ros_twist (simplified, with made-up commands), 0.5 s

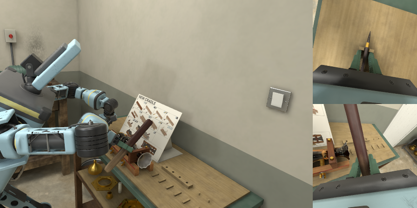R 528 -173 962, 83 -24 -50, 2 -89 46, 22. L 486 429 808, -14 39 -91, 94 34 0, 22. Base. Camera 319 -1109 1487, 31 90 -30, 95 -30 7

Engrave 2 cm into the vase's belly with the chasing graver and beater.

right_twist: {linear: {x: 0.000, y: 0.000, z: 0.000}, angular: {x: 0.00, y: 0.00, z: 0.00}}
right_gripper: {position: 0.000}
left_twist: {linear: {x: 0.002, y: -0.012, z: 0.024}, angular: {x: -0.02, y: 0.00, z: 0.00}}
left_gripper: {position: 0.000}
cmd_vel: {linear: {x: 0.000, y: 0.000}, angular: {z: 0.000}}
